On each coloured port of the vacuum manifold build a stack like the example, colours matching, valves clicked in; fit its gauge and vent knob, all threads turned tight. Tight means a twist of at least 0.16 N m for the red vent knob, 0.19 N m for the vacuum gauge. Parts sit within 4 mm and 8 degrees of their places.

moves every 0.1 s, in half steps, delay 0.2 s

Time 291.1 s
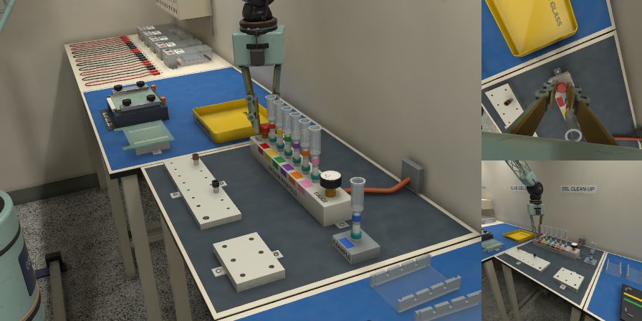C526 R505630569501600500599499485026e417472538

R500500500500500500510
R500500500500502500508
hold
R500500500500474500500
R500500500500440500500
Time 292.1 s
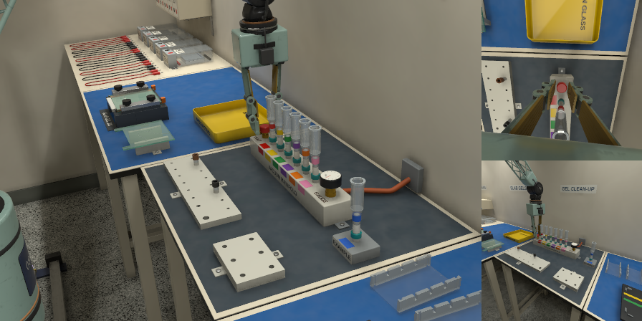C526 R505630569501600501591499542034e417472538

R500500500500440500500
R500500500500472500500
R500500500500514500500
R502500500500554500500
R502500500500576500500
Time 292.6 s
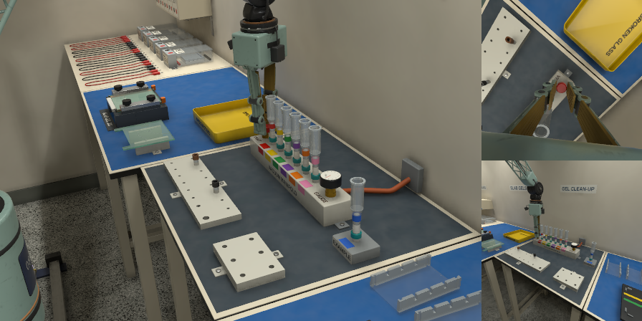C526 R505630569500600501559499581027e418472538

R502500500500580500493
R500500500500582500504
R500500500500580500500
R500500500500580500500
R500500500500566500510
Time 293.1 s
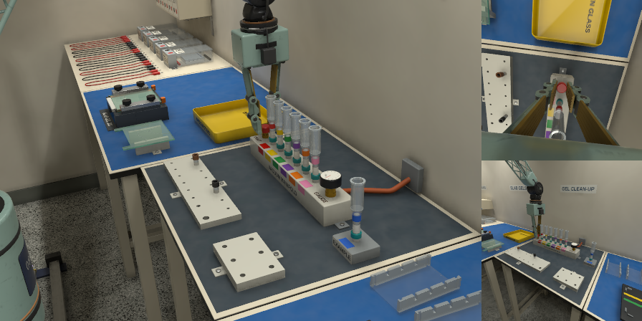C526 R505630569501600501598499521026e417472538

R500500500500534500508
R500502500500494500500
R500502500500454500500
R500500500500428500500
R500498500500420500500
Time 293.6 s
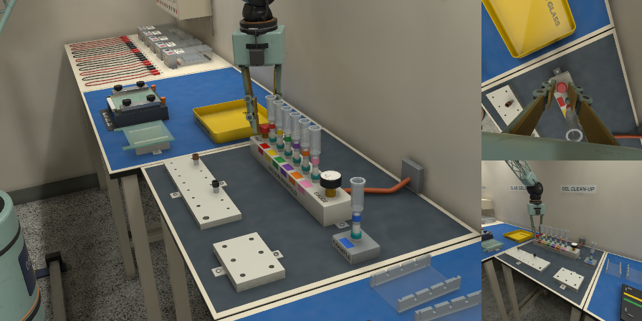C526 R505630569501600500599499487034e417472538

R500500500500420500500
R500500500500420500500
R500500500500420500500
R500500500500428500487
R500500500500458500500
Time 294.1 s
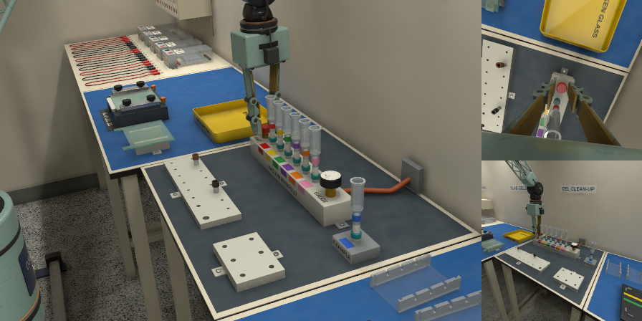C526 R505630569500600501583499556034e418472538

R500500500500496500500
R500500500500540500500
R502500500500570500500
R502500500500580500500
R502500500500580500493
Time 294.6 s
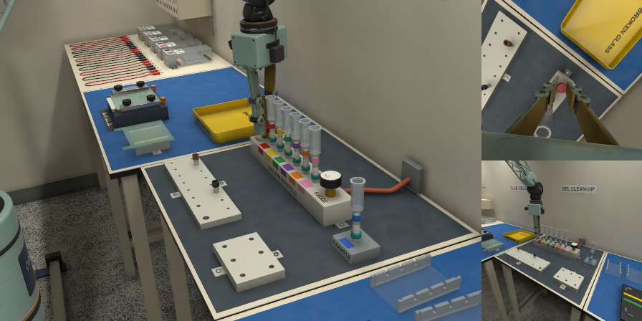C526 R505630569500600501574499567026e418472538

R500500500500582500504
R500500500500582500500
R500500500500574502510
R500500500500546500508
R500500500500512500500
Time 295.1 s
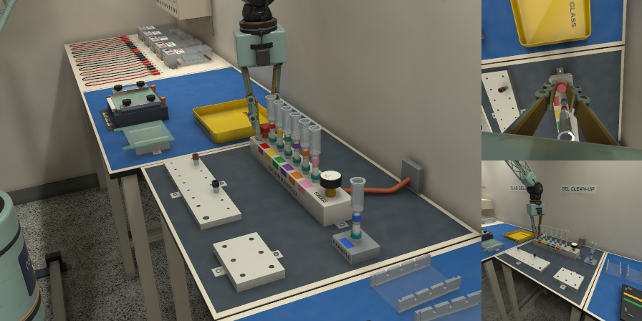C526 R505630569501600500600499503026e417472538

R500500500500470500500
R502502500500436500500
R500500500500420500500
R500500500500418500500
R500500500500420500500
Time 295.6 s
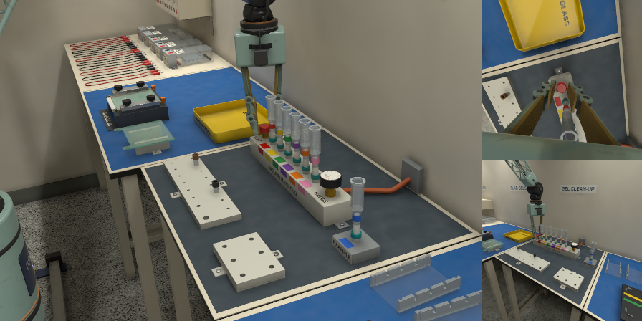C526 R505630569500600500599500515034e418472538

R500500500500420500500
R500500500500422500487
R500500500500446500500
hold
R500500500500524500500
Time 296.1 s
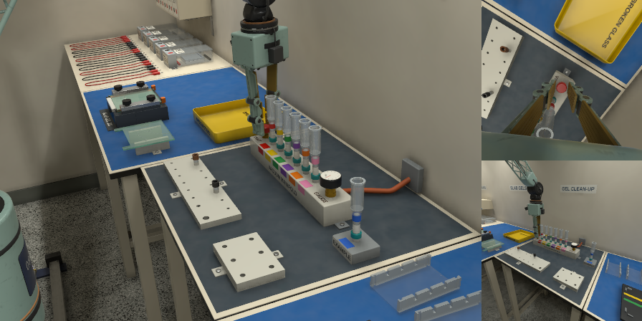C526 R505630569500600501566499575034e418472538

R500500500500560500500
R500500500500576500500
R500500500500580500500
R500500502500580500500
R500500502500580500500
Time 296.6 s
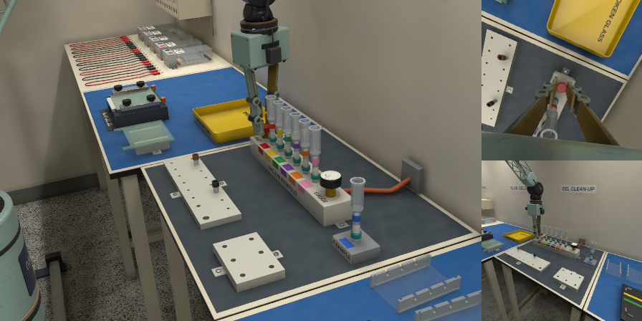C526 R505630569500600501585499553027e418472538

R500500500502580500493
R500500500502558500504
R500500500500524500500
hold
R500500502500500500500
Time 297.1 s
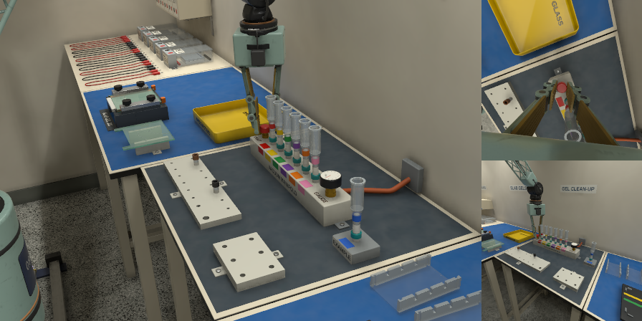C526 R505630569500600501599500484026e418472538

hold
hold
R500500500500502500510
R500500500500498500508
R500500500500468500500
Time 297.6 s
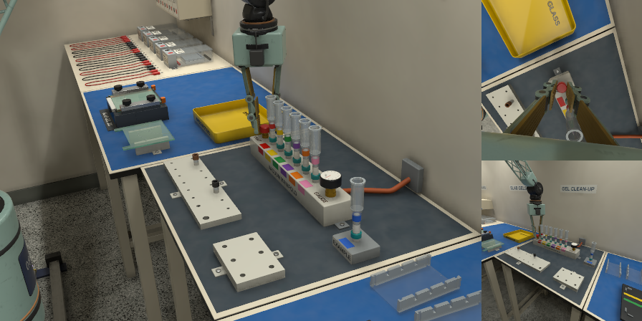C526 R505630569501600500599499483029e418472538

R500500500502436500500
R500500500500422500500
R500500500500418500500
R500500502500420500500
R500500498500420500500
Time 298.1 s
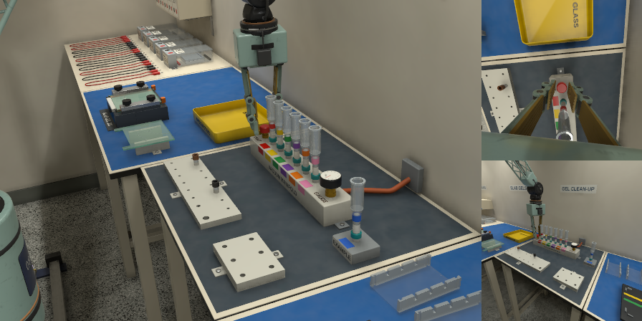C526 R505630569500600501597499523034e418472538

R500500500500422500487
R500500500500446500500
hold
R500500500500524500500
R502500500500560500500
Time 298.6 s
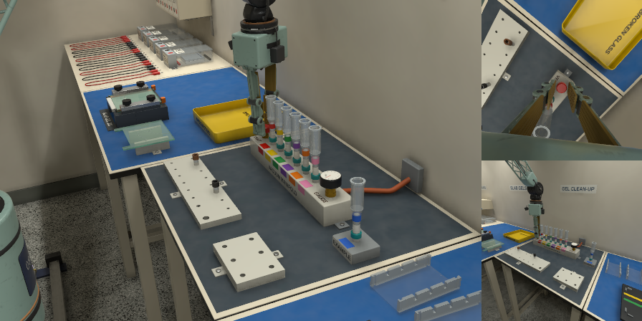C526 R505630569500600501559499581031e418472538

R502500500500576500500
R502500500500580500493
R500500500500582500504
R500500500500582500500
R500500500500580500510
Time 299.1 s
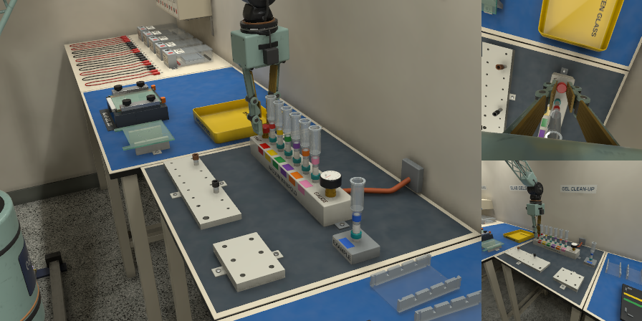C526 R505630569500600500595500533026e418472538

R500500500500558500508
R500500500500526500500
R500500500500486500500
R500500500500446500500
R500500500500424500500
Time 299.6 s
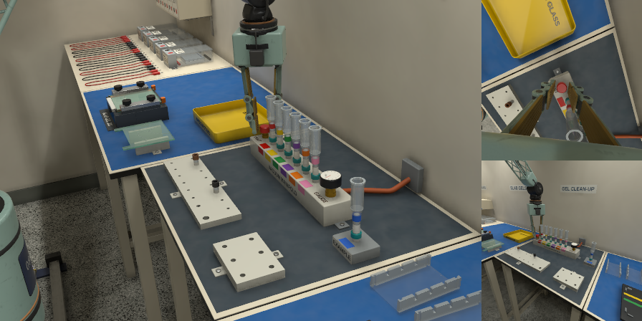C526 R505630569501600500599500484035e418472538

R500500500500420500500
R500500500500420500500
R500500500500420500500
R500500500500420500500
R500500500500434500487
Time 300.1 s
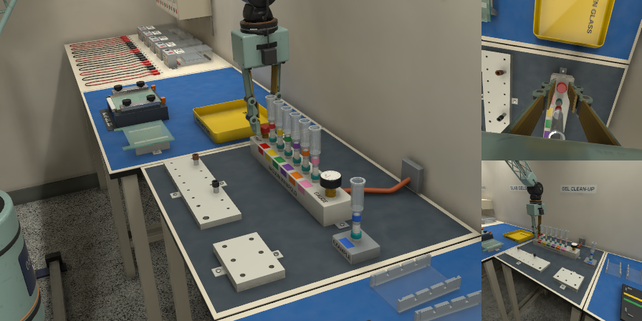C526 R505630569500600501589499546035e418472538

R500500500500466500500
R500500500500506500500
R500500500500546500500
R502500500500572500500
R500500500500580500500
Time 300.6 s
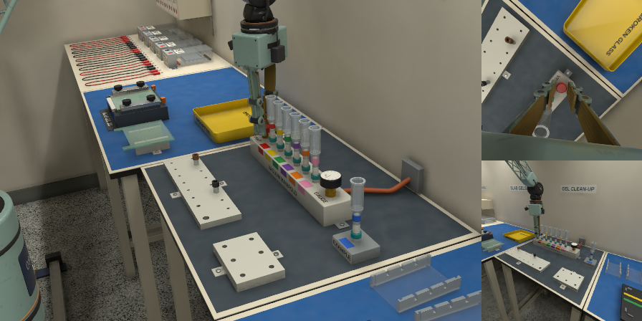C526 R505630569500600501562500578027e418472538

R500500500500580500493
R500500500500580500504
R500500500500580500500
R500500500500570500510
R500500500500542500508
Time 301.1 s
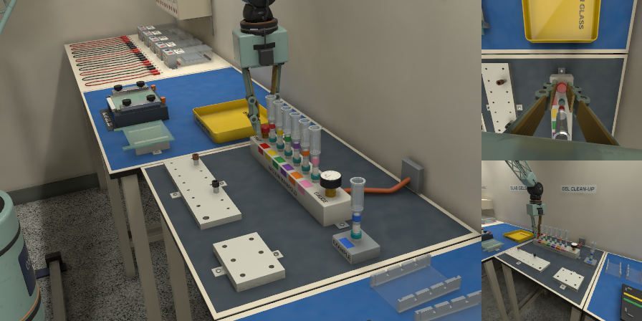C526 R505630569500600500600500509026e418472538

R500500500500504500500
R500500500500460500500
R500500500500430500500
R500500500500420500500
R500500500500420500500
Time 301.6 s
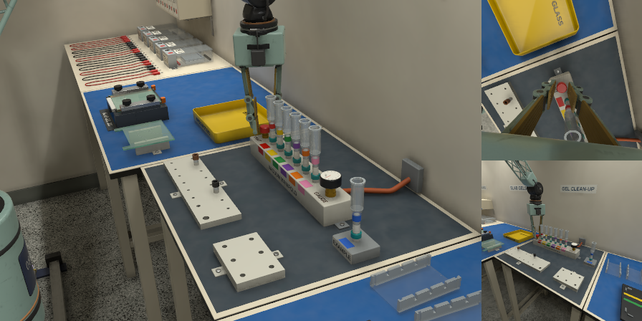C526 R505630569500600500600500503034e418472538

R500500500500420500500
R500500500500420500500
R500500500500426500487
R500500500500452500500
R500500500500488500500
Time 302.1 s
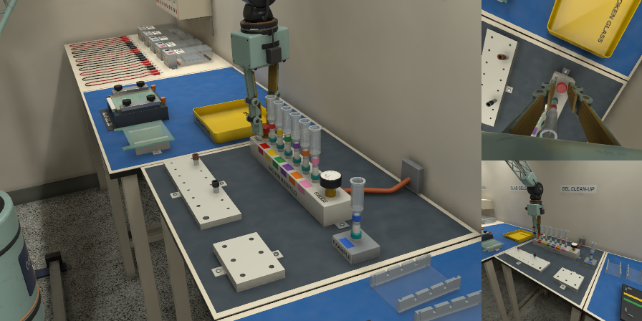C526 R505630569500600501575499566034e418472538

R500500500500532500500
R500500500500566500500
R500500500500578500500
R500500500500580500493
R500500500500580500504
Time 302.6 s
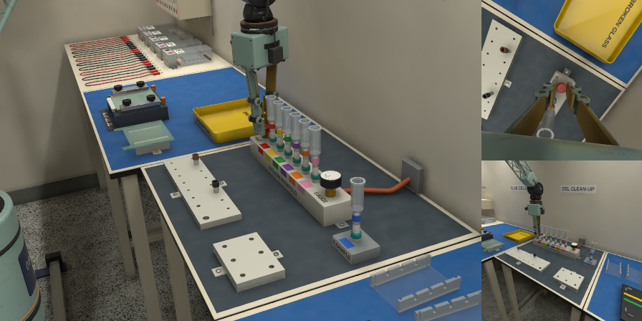C526 R505630569500600501582500557026e418472538

R500500500500580500500
R500500500500578500500
R500500500500552500500
R500500500500520500500
hold
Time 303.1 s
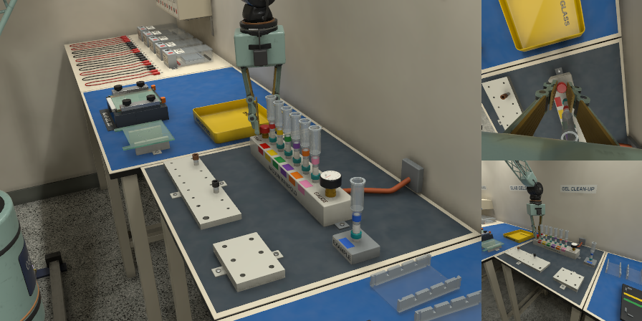C526 R505630569501600500599499487026e418472538

hold
R500500500500502500510
R500500500500496500508
R500500500500466500500
R500500500500436500500
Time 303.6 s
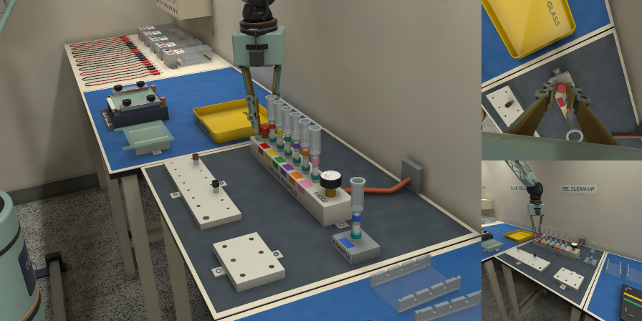C526 R505630569501600500598499483026e418472538

R500500500500422500500
R500500500500420500500
R500500500500420500500
R500500500500420500500
R500500500500422500487
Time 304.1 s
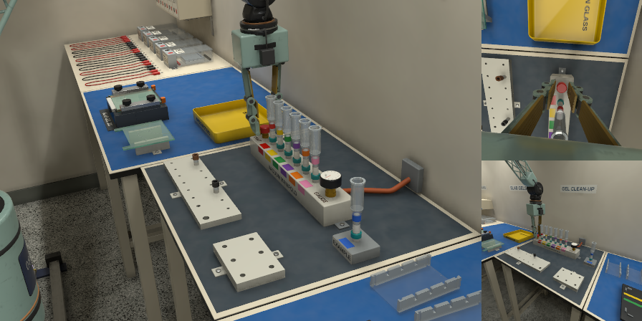C526 R505630569500600501590499545034e418472538

R500500500500446500500
hold
R502500500500524500500
R502500500500560500500
R502500500500578500493
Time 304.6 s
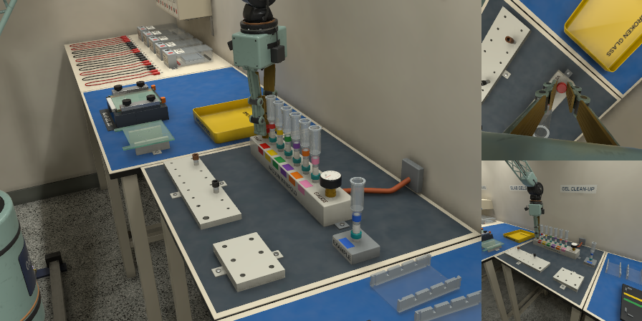C526 R505630569500600501559499581026e418472538

R502500500500582500504
R500500500500582500500
R500500500500580500500
R500500500500580500510
R500500500500560500508
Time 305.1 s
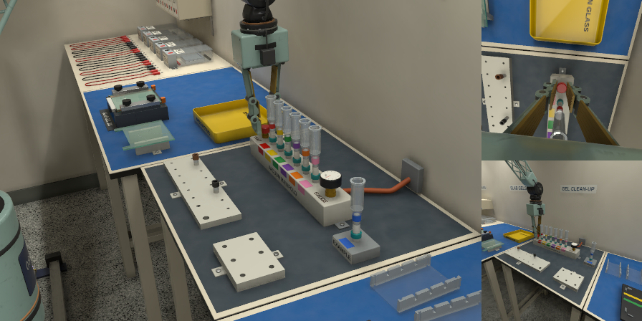C526 R505630569501600501598499518026e418472538

R500500500500528500500
R500500500500486500500
R500500500500446500500
R500500500500424500500
R500500500500420500500
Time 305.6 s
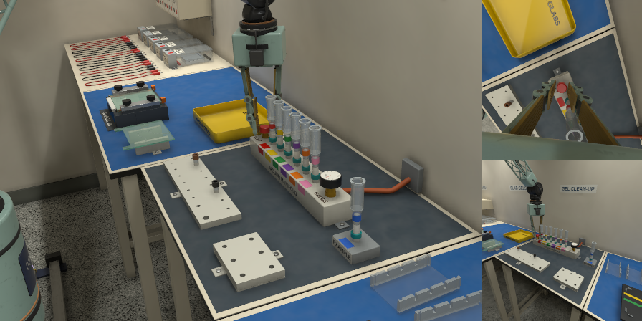C526 R505630569501600500600499494034e418472538

R500500500500420500500
R500502500500420500500
R500502500500420500500
R500500500500434500487
R500498500500466500500
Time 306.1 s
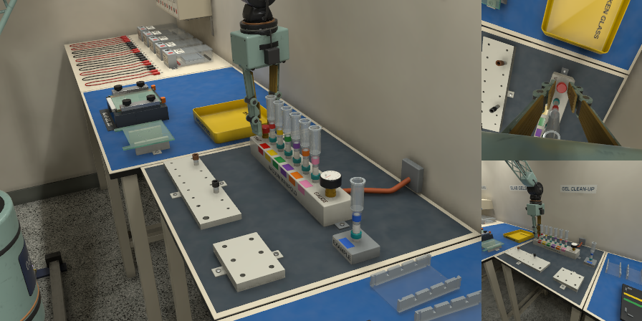C526 R505630569500600501576499565034e418472538

R500500500500506500500
R500500500500546500500
R502500500500572502500
R502500500500580502500
R500500500500582500493
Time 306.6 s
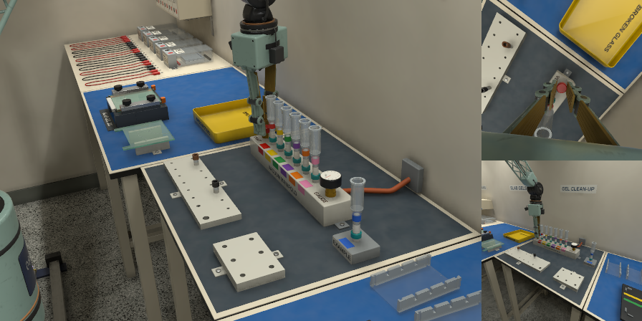C526 R505630569500600501576499565026e418472538

R500500500500582500504
R500500500500580500500
R500500500500570500510
R500500500500542500508
R500502500500504500500
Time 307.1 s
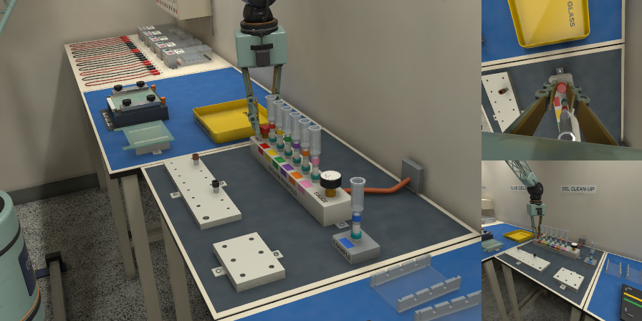C526 R505630569501600501600499494030e418472538

R500500500500460500500
R500500500500430500500
R500500500500420500500
R500500500500420500500
R500500500500420500500
